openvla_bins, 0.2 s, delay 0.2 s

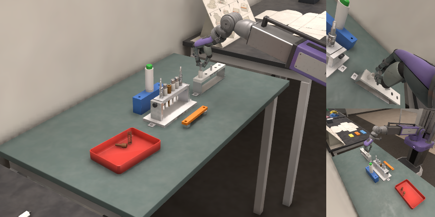R 155 -186 1841, -1 84 54, -82 -32 47, 8, tips 15 34 122, 23 57 122, 6 57 123, -8 29 64, -17 31 57. Base. Camera 824, 0 -89 -47

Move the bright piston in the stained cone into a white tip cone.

128 128 128 128 128 128 35 128 125 128 128 131 128 128 131 128 129 128 128 128 128 128 128 128 128
